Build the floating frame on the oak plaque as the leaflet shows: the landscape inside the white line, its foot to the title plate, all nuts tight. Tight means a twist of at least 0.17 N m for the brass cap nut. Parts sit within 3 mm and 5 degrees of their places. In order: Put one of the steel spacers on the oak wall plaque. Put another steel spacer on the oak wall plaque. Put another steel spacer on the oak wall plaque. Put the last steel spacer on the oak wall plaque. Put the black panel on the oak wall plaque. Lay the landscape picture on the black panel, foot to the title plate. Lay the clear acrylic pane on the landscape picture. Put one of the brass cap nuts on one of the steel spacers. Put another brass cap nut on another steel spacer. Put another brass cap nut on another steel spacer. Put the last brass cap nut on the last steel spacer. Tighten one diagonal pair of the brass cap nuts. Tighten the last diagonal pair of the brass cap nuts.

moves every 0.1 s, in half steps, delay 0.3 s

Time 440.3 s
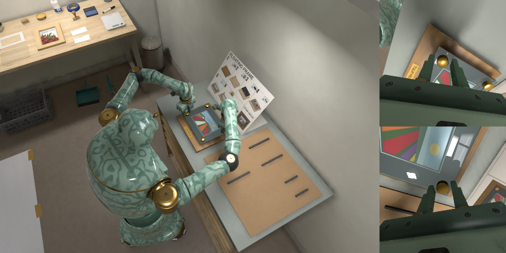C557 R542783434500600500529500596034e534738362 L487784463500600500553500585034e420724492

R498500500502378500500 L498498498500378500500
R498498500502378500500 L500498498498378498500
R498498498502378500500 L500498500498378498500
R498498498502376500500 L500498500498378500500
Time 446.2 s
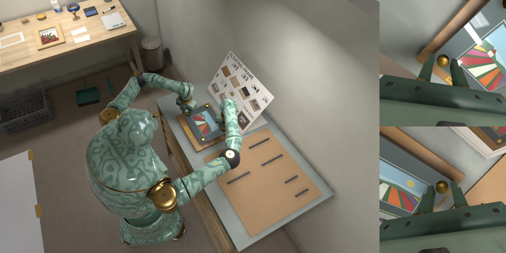C557 R542783433500600500600500492034e534730362 L487784463500600500595501468033e420733492

R500498500502376500500 L500498498498378500500
R500500500502378500500 L500498498498376500500
R498500500502378500500 L500498498498376500500
R498500498502378500500 L500498498500378500500
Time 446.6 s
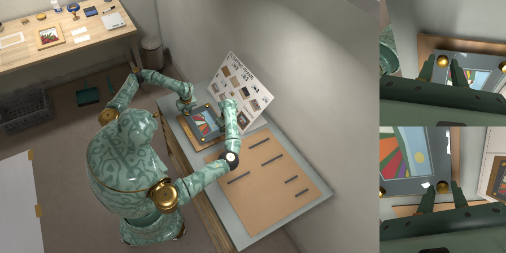C557 R542783433500600500568500573034e534736362 L487784463500600501585500553033e420726492

R498498498502378500500 L500498498500378500500
R500498500502378500500 L498498500498378498500
R500500500502376500500 L498498500498378498500
R500500500502376500500 L498498500498378500500
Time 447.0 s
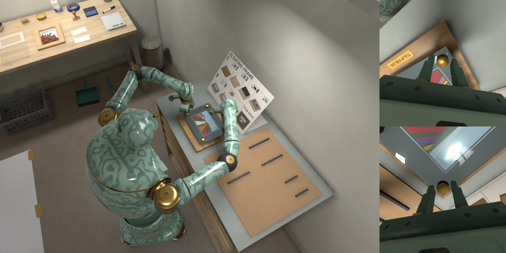C557 R542783434500600500497500600034e533740362 L487784463500600500521500598033e421721491

R498498498502378500500 L500498498498378500500
R498498498502378500500 L500498498498378500500
R498498500502378500500 L500498498500378500500
R500500500502394500466 L500498498500394500466
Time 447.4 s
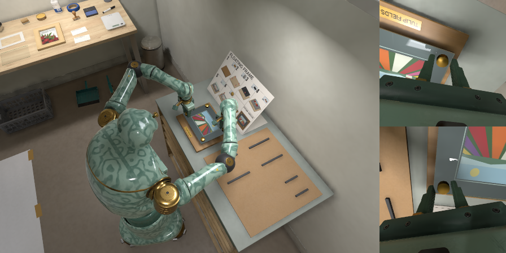C557 R542783434500600500413500550034e531746364 L487784463500600500429500570033e421712489

R500500498500478500500 L500500498500478498500
R500500498498566500500 L498500500500566500500
R500500500498614500500 L498500500500614500500
R502500500498626500500 L500498500502624500500
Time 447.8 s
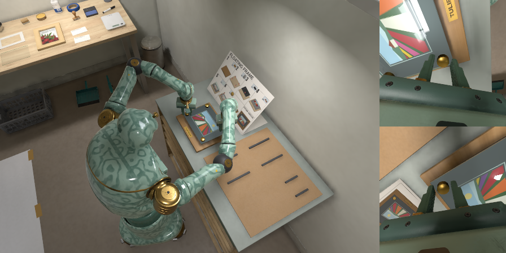C557 R542783434500600500402500479032e529749365 L487784463500600501400499504033e422707487

R502500498498626498500 L500500500502624500500
R502500498498626498500 L500500500502622500500
R502500498498626498500 L500500500502622502500
R504500497496626501500 L500500500502622502500
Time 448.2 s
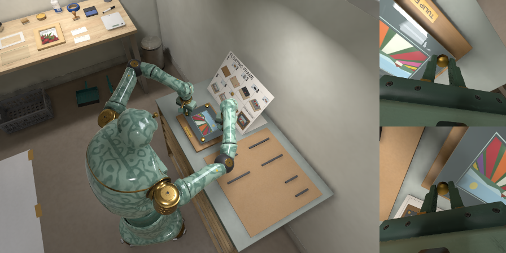C557 R541783434499600500414499551024e532744363 L487784463500600500431500572024e421715490

R504500497496624501500 L500500500502622500500
R504500497496626499500 L500500500502622500500
R504500497496626499500 L500500500502624500500
R503500495496626499500 L500500500502622500500
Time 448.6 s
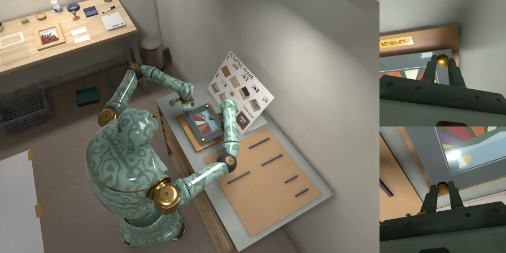C557 R541783434499600501486499599024e533739362 L487784463500600500513500599024e420722491

R503500495496626499500 L500500500502622500500
R503500495496626501500 L498500500502622500500
R503500495496624501500 L498500500502622498500
R503500493496626501500 L498500500502624498500
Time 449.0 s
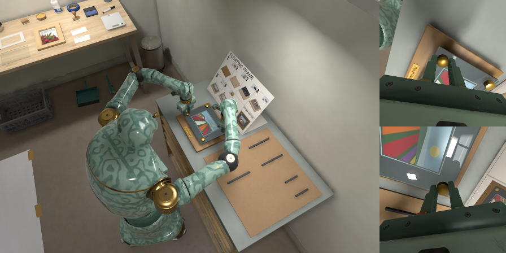C557 R541783434500600501561499579024e534735362 L487784463500600500579501561024e420727492

R501500494496624501500 L498500500502622500500
R501500494496624501500 L498500500502622500500e502540498
R501500494496626501500 L498500500502624500500
R501500494496626501500 L498500500502624500500
